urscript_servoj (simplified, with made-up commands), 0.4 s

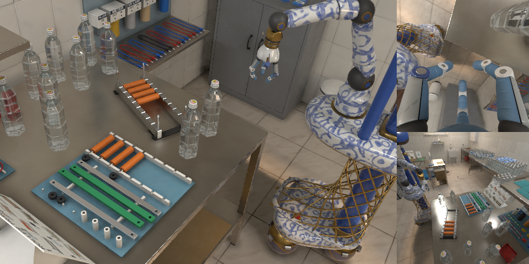R joints -51 16 -6 89 -2 74 51, 388 317 276, 6 -1 -100, 99 -11 7, 45, tips 0 -30 147, 27 15 147, -27 15 147. Torso joints 577. Base. Camera -141 1690 1200, 38 -65 -66, -82 -57 9
servoj([-0.8851, 0.2710, -0.1091, 1.5515, -0.0264, 1.2838, 0.8944])
rq_move(174)
set_thumb([0.000, -0.030, 0.147])
set_index([0.027, 0.015, 0.147])
set_middle([-0.027, 0.015, 0.147])
set_torso([0.577])
set_base([0.000, 0.000, 0.0000])

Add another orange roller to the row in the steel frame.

servoj([-0.8858, 0.2746, -0.1089, 1.5478, -0.0268, 1.2852, 0.8953])
set_index([0.026, 0.015, 0.146])
set_base([0.003, 0.049, 0.0003])
